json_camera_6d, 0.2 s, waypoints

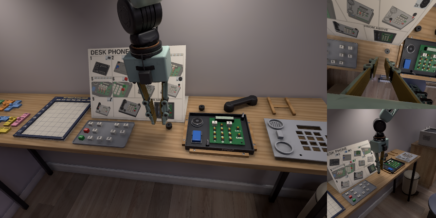R -17 28 671, 12 79 61, 98 1 -21, 26. Camera 520, -11 -79 -61
{"arm": {"position": [-0.017, 0.028, 0.671], "rotation": [0.173, -0.618, 0.767, 0.977, 0.011, -0.212], "gripper": 0.026}}

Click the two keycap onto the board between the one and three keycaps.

{"arm": {"position": [-0.117, 0.036, 0.678], "rotation": [0.174, -0.619, 0.766, 0.979, 0.026, -0.201], "gripper": 0.026}}
